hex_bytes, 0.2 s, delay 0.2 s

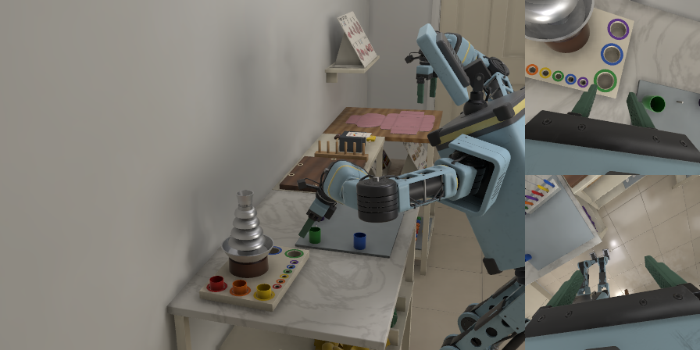R 591 480 2138, 0 100 -1, 58 1 81, 110. L 104 769 1641, -46 87 16, 33 0 94, 54. Base. Camera 1676, -1 34 94, 100 4 0

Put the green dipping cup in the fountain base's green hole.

8008008008008008000007E5A1A7EB7D7802854827800800800
